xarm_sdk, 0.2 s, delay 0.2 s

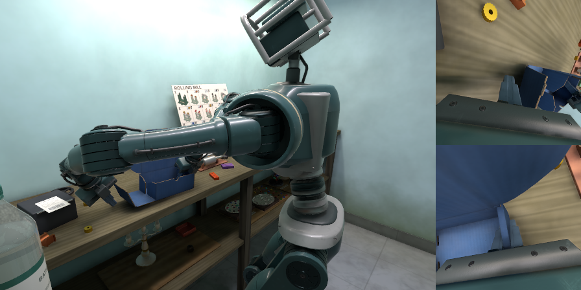R 484 -61 22, 55 -8 -83, -26 -96 -8, 9. L 556 237 33, 7 -54 -84, -23 -83 51, 0. Base. Camera -116 735 449, 45 -85 -27, -89 -46 0
right.set_servo_cartesian([483.6, -61.0, 22.2, -174.2, -33.5, -18.6])
right.set_gripper_position(69)
left.set_servo_cartesian([555.6, 236.9, 32.7, 148.5, -10.4, -9.1])
left.set_gripper_position(0)
base.move(0.0, 0.0, 0.0)

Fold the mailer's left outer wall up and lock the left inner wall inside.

right.set_servo_cartesian([484.9, -60.3, 19.6, -173.5, -34.5, -19.3])
right.set_gripper_position(0)
left.set_servo_cartesian([553.3, 227.0, 17.0, 147.9, -10.6, -9.1])
left.set_gripper_position(10)
base.move(-0.1, 0.1, 0.0)
